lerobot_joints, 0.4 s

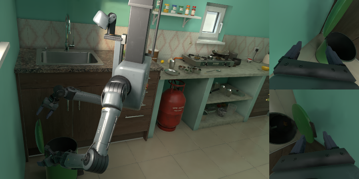R joints 22 -11 -26 87 -14 -79 101, 578 72 655, 45 28 -85, 72 45 53, 60. L joints -5 49 -43 95 6 -9 -135, 449 261 463, 75 -34 -57, -38 -92 6, 83. Torso joints 183. Base. Camera -170 1155 1481, 11 -90 -41, -97 -18 13
{"right_j1.pos": 22.0, "right_j2.pos": -10.7, "right_j3.pos": -26.4, "right_j4.pos": 87.2, "right_j5.pos": -14.3, "right_j6.pos": -79.0, "right_j7.pos": 101.2, "right_grip.pos": 63, "left_j1.pos": -5.4, "left_j2.pos": 49.5, "left_j3.pos": -42.9, "left_j4.pos": 95.4, "left_j5.pos": 5.9, "left_j6.pos": -9.2, "left_j7.pos": -134.5, "left_grip.pos": 89, "t1.pos": 182.8, "forward.pos": 0.0, "left.pos": 0.0, "turn_left.pos": 0.0}

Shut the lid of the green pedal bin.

{"right_j1.pos": 22.4, "right_j2.pos": -10.5, "right_j3.pos": -26.8, "right_j4.pos": 85.7, "right_j5.pos": -13.9, "right_j6.pos": -77.7, "right_j7.pos": 101.2, "right_grip.pos": 63, "left_j1.pos": -5.3, "left_j2.pos": 49.5, "left_j3.pos": -42.9, "left_j4.pos": 95.4, "left_j5.pos": 5.9, "left_j6.pos": -9.2, "left_j7.pos": -134.5, "left_grip.pos": 89, "t1.pos": 182.7, "forward.pos": -0.1, "left.pos": -0.2, "turn_left.pos": 0.0}
